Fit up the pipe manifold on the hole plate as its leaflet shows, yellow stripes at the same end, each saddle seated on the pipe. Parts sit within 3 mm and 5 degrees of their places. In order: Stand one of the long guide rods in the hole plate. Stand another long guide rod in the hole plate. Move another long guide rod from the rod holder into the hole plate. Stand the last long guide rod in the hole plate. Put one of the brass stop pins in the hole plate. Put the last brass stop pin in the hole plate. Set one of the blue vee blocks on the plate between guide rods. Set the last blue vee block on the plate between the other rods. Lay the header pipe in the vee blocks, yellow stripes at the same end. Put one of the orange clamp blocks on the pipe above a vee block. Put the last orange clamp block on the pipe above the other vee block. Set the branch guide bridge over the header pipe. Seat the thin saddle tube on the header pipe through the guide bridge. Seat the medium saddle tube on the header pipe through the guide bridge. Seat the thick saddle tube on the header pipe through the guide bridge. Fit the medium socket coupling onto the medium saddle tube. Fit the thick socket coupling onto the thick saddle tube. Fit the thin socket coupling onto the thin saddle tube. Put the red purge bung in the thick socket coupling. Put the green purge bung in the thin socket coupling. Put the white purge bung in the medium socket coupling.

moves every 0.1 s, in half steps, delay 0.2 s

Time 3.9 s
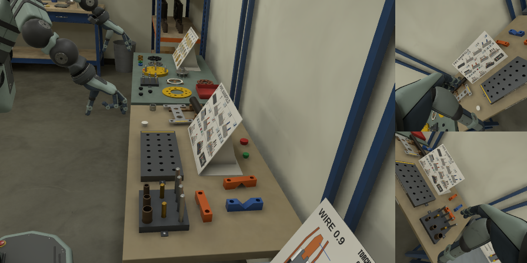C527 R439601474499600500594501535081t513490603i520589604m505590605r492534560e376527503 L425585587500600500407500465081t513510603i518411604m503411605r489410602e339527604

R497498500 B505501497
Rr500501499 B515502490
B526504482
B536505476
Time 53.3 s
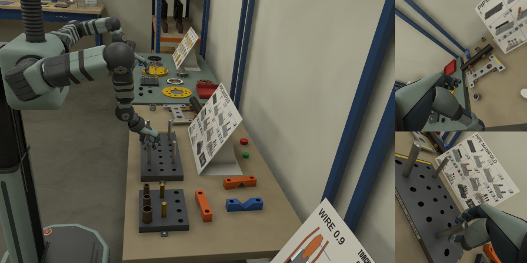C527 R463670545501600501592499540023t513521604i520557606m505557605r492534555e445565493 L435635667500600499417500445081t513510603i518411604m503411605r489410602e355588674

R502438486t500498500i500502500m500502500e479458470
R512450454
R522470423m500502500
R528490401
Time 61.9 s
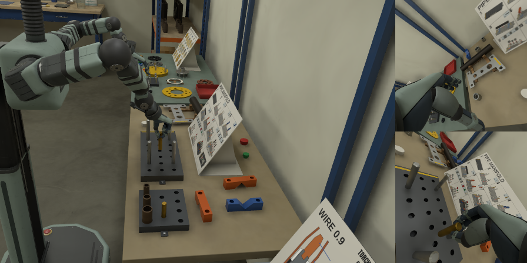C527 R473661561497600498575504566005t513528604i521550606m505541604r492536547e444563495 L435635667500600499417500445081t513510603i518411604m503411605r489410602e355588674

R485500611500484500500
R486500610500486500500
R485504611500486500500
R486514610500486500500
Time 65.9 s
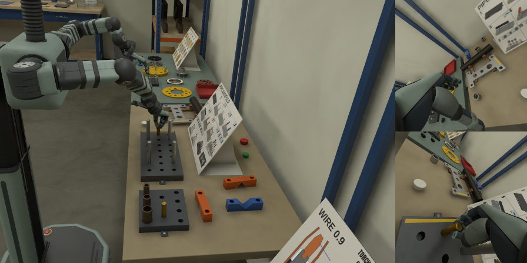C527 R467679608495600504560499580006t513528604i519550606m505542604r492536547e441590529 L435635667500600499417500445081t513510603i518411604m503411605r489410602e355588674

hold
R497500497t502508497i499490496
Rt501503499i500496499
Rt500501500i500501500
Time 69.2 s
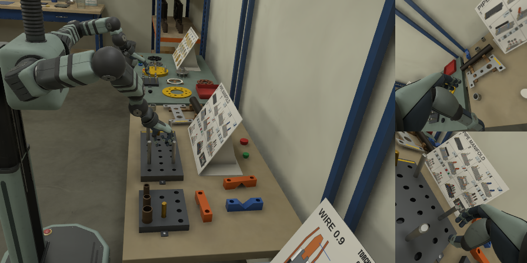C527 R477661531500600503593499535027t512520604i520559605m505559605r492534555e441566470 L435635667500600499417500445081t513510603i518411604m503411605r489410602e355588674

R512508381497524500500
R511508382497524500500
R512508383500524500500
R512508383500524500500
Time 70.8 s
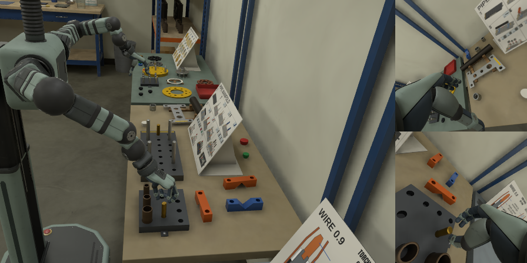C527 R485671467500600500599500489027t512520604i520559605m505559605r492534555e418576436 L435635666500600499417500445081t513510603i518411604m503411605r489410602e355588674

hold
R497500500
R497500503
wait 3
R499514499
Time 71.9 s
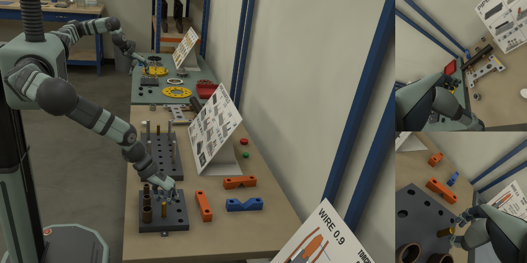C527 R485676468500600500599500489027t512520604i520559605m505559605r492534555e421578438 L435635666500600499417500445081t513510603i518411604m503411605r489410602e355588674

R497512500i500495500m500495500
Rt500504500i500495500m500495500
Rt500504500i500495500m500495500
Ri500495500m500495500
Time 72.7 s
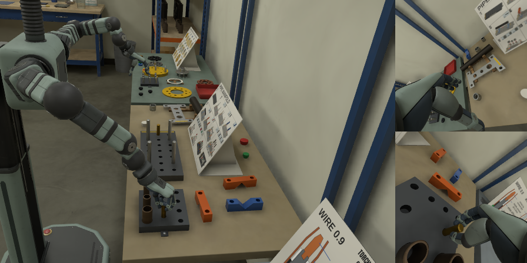C527 R485680468500600500599500489010t512526605i521549606m505548606r492534555e423580439 L435635666500600499417500445081t513510603i518411604m503411605r489410602e355588674

Rt501511497i499496498m500497498r500500498
R499498499t501513496i499494498m500495497r500500497
R499490499t501511497
R499478499t501512496i498493497m499494497r500500498
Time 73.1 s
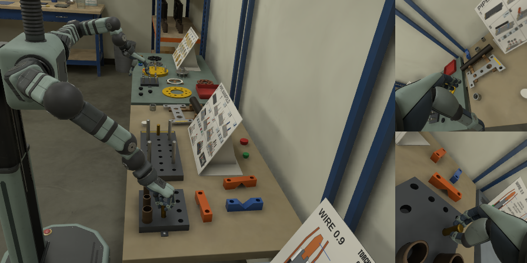C527 R485680468500600500599500489009t512527604i521549606m505548605r492534554e423580439 L435635666500600499417500445081t513510603i518411604m503411605r489410602e355588674

R499454501r500500498
R497438506501498501500r500500498e477480487
R494440533501490501500
R491458563500480500500t502511497r500500498
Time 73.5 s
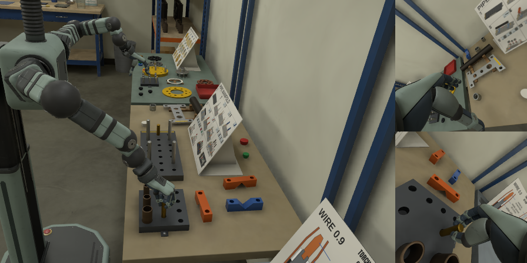C527 R485672468500600500599500489008t512528604i520549605m504548605r492534551e419576437 L435635666500600499417500445081t513510603i518411604m503411605r489410602e355588674

R492478588500470500500
R491494598500466500500
R489502601499466501500i499493498r500501498
R486504604500466503500
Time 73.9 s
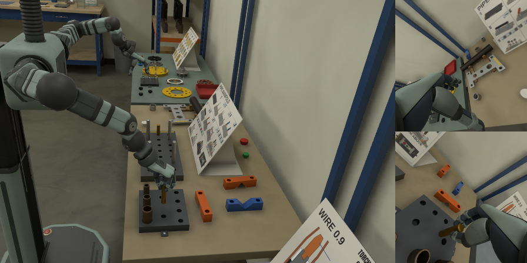C527 R483667481500600500600500505008t512527604i520549605m504547605r492534549e423572441 L435635666500600500417500445081t513510603i518411604m503411605r489410602e355588674

R487506602501466501500
R486506601500466500500e543504551
R486506601500466500500t501511496i498492497m501496498r500501499
R489506601500466500500
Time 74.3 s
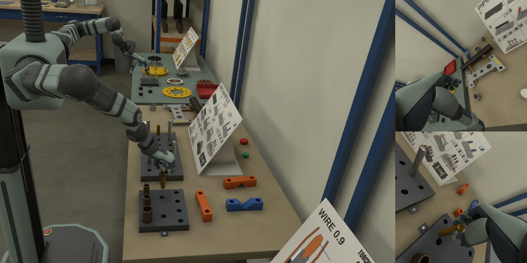C527 R481668505498600499595502532008t513528604i521549606m504547605r492535547e433571452 L435635666500600499417500445081t513510603i518411604m503411605r489410602e355588674

R490506599501466501500
R490506597501466501500
R489504580500472500500
R490502561500478500500
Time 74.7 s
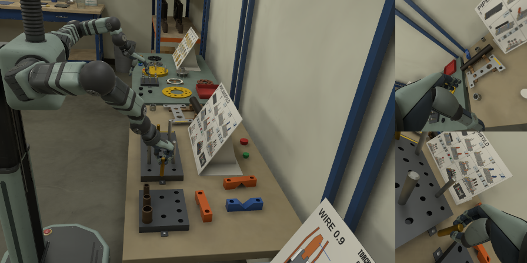C527 R479670524498600499586503551008t513527604i521549605m506547605r492536547e441572465 L435635667500600499417500445081t513510603i518411604m503411605r489410602e355588674

R494500533
hold
R497498497
hold
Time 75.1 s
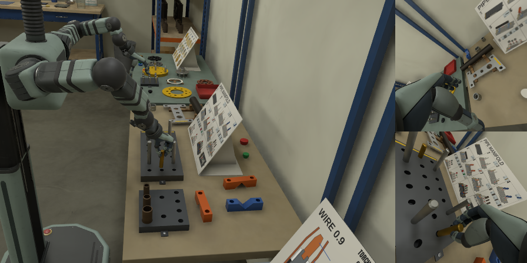C527 R477671535498600498578503562008t513527604i521549605m506547605r492536547e443572471 L435635667500600499417500445081t513510603i518411604m503411605r489410602e355588674

hold
hold
hold
hold
R500498497
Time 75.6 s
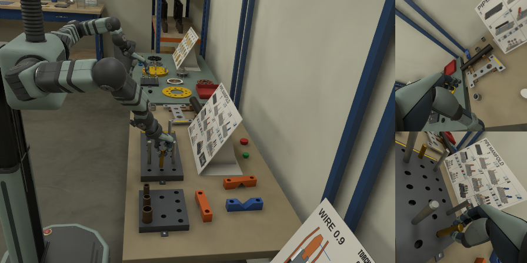C527 R477671535498600499579503562008t513527604i521549605m506547605r492536547e443572471 L435635667500600499417500445081t513510603i518411604m503411605r489410602e355588674

R500498494
hold
hold
hold
R499500499500498497500
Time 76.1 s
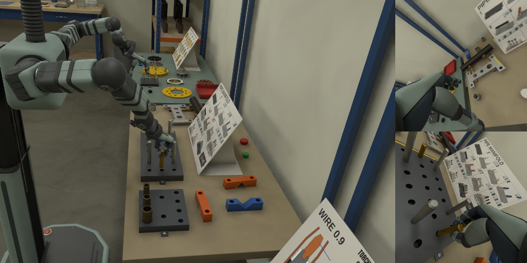C527 R477671534498600499579503562008t513527604i521549605m506547605r492536547e443572471 L435635667500600499417500445081t513510603i518411604m503411605r489410602e355588674

R497504497501498490500
R496508496501500490500
R496510496
R499510499
R499508499
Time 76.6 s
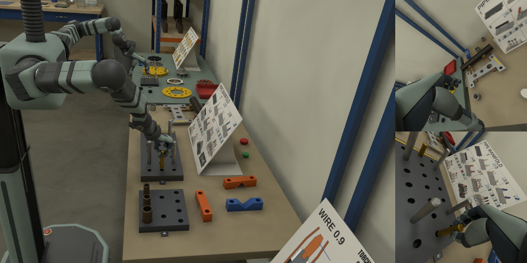C527 R477672534503600499578499562008t513527604i521549605m506547605r492536547e443574471 L435635667500600499417500445081t513510603i518411604m503411605r489410602e355588674

R499506499
R499504499m499496499r500501500
R499504499e501512496
R497506497e503514500
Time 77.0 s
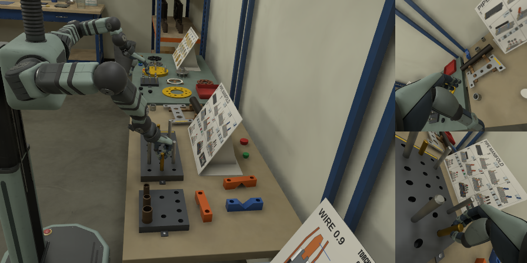C527 R477674534503600499578499562008t513527604i521549605m506547605r492536546e444575471 L435635667500600499417500445081t513510603i518411604m503411605r489410602e355588674

R497510497
R497510497
R499510499
R499510499
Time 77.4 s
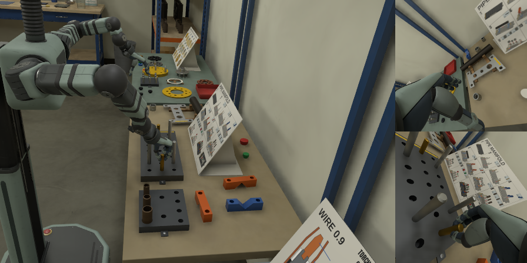C527 R477676534503600499578499562008t512527604i521549605m505547605r492536546e444577471 L435635667500600499417500445081t513510603i518411604m503411605r489410602e355588674

R497510497
R497510497
R497510497
R499506499
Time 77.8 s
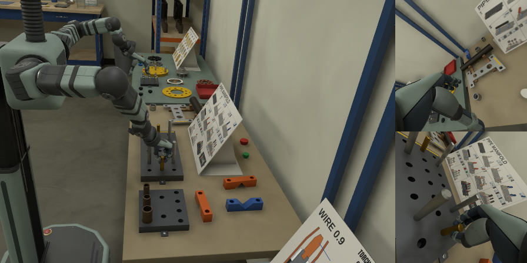C527 R477679534503600499578499562008t512527604i521549605m505547605r492536546e445579471 L435635667500600499417500445081t513510603i518411604m503411605r489410602e355588674

hold
hold
hold
hold
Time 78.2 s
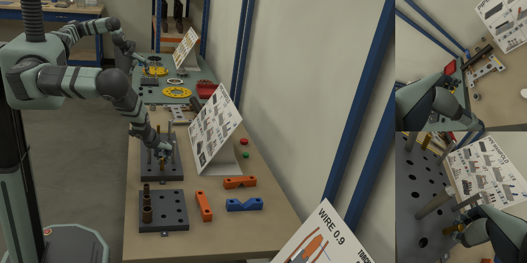C527 R477680534503600499578499562008t512527604i521549605m505547605r492536546e445580472 L435635667500600499417500445081t513510603i518411604m503411605r489410602e355588674

Li501500500r500506501
Lm501500500r500528499
Li502500500r501552479
Lm502500500r502547457
Lr500525460
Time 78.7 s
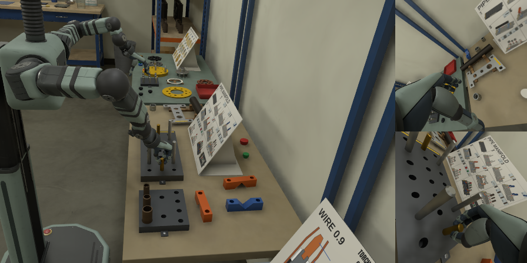C527 R477680534503600499578499562008t512527604i521549605m505547605r492536546e445580472 L435635667500600499417500445081t513510603i519411604m504411605r490430602e355588674

hold
Lr501500493
Lr501499496
Lr500499497
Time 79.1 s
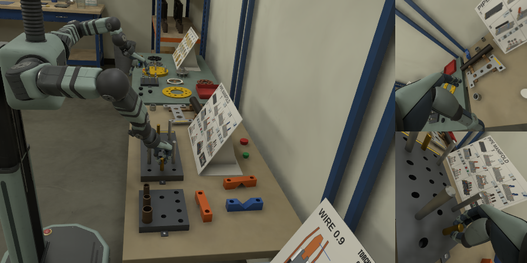C527 R477680534503600499578499562008t512527604i521549605m505547605r492536546e445580472 L435635667500600499417500445081t513511603i520411604m505411605r491467559e355588674

hold
Lr500500499
hold
hold
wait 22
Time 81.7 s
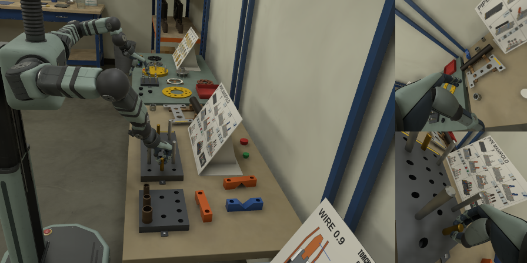C527 R477680534503600499578499562008t512527604i521549605m505547605r492536546e445580472 L435635667500600499417500445081t513511603i520411604m506411605r492466556e355588674

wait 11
Rt500511497i498491497m501497499
hold
hold
hold
hold
hold
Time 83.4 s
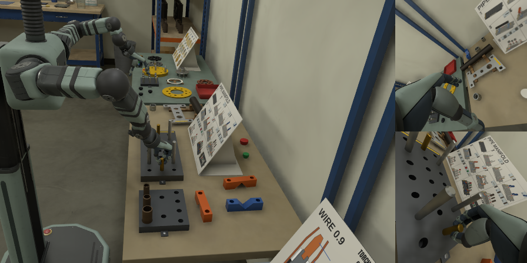C527 R477680534503600499578499562008t512527604i521548605m506547606r492536546e445580472 L435635667500600499417500445081t513511603i520411604m506411605r492466556e355588674

hold
hold
hold
Rt502512496
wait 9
Rt503512497m499496498
hold
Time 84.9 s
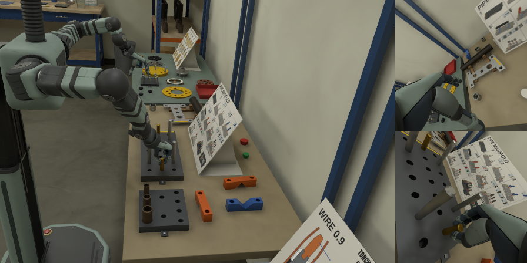C527 R477680534503600499578499562008t512527604i521548606m506547606r492536546e445580472 L435635667500600499417500445081t513511603i520411604m506411605r492466556e355588674

hold
hold
hold
hold
hold
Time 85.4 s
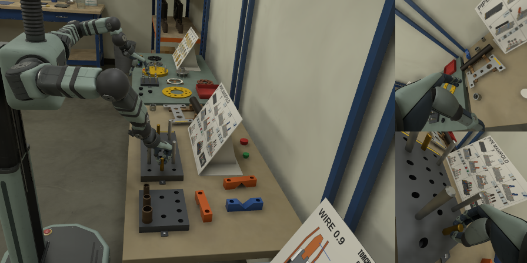C527 R477680534503600499578499562008t512527605i521548606m505547605r492536546e445580472 L435635667500600499417500445081t513511603i520411604m506411605r492466556e355588674

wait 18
Rt502507498i498495498m500498499
Rt500501500i500499500m500499500
Rt500499500i500501500m500501500
hold
Rt500499500i500501500m500501500
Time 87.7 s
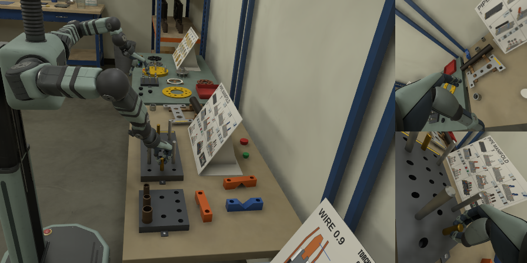C527 R477680534503600499578499562010t512526605i521550606m505547606r492536546e445580472 L435635667500600499417500445081t513511603i520411604m506411605r492466556e355588674

Rm500502500
Rt500496500i500504500m500505500
Rt500494499i499507499m500509499r500499504
Rt500496500m500507500r500497505
Rt500499500r500498505
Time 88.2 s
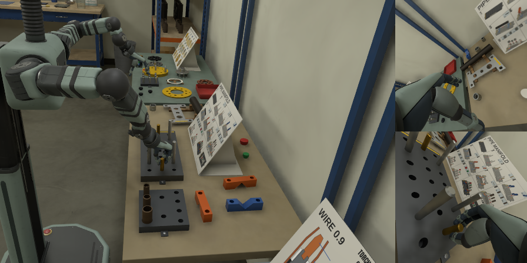C527 R477680534503600499578499562019t512522605i521554606m505553605r492536547e445580472 L435635667500600499417500445081t513511603i520411604m506411605r492466556e355588674

Ri500501500r500499505
hold
R497486497r500500503
R499456499
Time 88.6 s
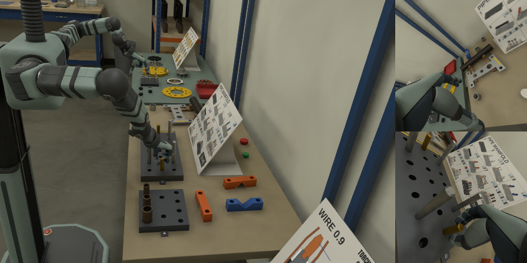C527 R477680534503600499578499562024t512521605i520557605m505557606r492534554e445580472 L435635667500600499417500445081t513511603i520411604m506411605r492466556e355588674

R500426489501504499500
R495412471500510500500
R491416442500518500500e458444445
R487430417501526501500e449458431
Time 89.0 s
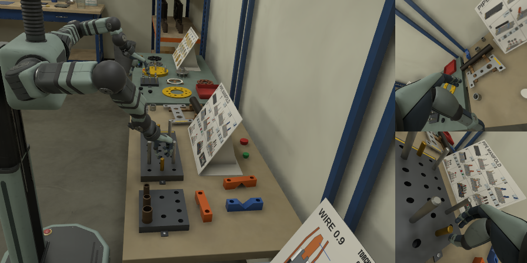C527 R477667532503600499580498560024t512521605i520557605m505557606r492534556e441570468 L435635667500600499417500445081t513511603i520411604m506411605r492466556e355588674

R486444400501534501500e443468426
R486452392500536503500e437476426
R485460389499536501500
R484464387499538501500
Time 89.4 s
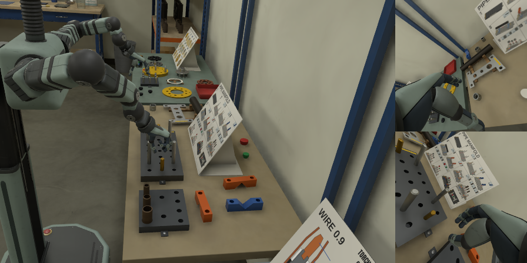C527 R475654513502600499591498541024t512521605i520557605m505557606r492534556e429563452 L435635666500600499417500445081t513511603i520411604m506411605r492466556e355588674

R484464387501538501500
R484464387501538501500
R484464387500538500500
R484462387499538501500e424536447
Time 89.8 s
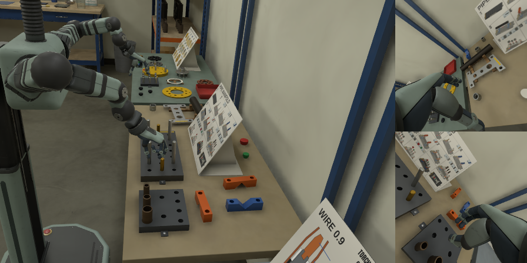C527 R472646487501600500599499511024t512521605i520557605m505557606r492534556e413563437 L435635666500600499417500445081t513511603i520411604m506411605r492466556e355588674

R484462387500538503500e431572448
R485464389500538503500e439598452
R486468397500536503500e460596469
R486472411499530501500
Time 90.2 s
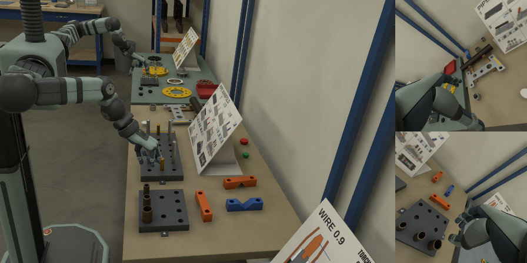C527 R469639467500600501599500488024t512521605i520557605m505557606r492534556e397578425 L435635666500600499417500445081t513511603i520411604m506411605r492466556e355588674

R489480435499522501500
R494488468
hold
R499498499
